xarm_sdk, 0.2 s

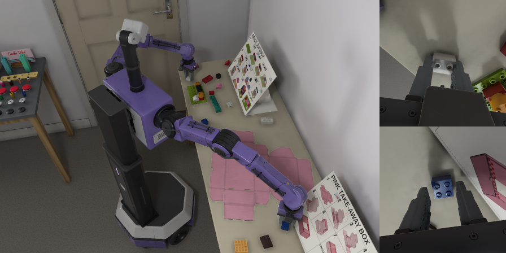R 206 -807 46, 0 0 -100, 50 -86 0, 39. L 543 238 20, 0 0 -100, 16 -99 0, 30. Base. Camera -523 -1130 1479, 41 53 -74, 76 -65 -5
right.set_servo_cartesian([206.4, -807.4, 46.3, -179.7, 0.0, 30.1])
right.set_gripper_position(354)
left.set_servo_cartesian([543.1, 238.4, 20.0, 180.0, 0.0, 9.2])
left.set_gripper_position(275)
base.move(0.0, 0.0, 0.0)

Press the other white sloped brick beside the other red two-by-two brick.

right.set_servo_cartesian([206.7, -807.5, 46.2, -179.7, 0.0, 30.1])
left.set_servo_cartesian([541.6, 236.9, 28.9, 180.0, 0.1, 8.1])
left.set_gripper_position(0)
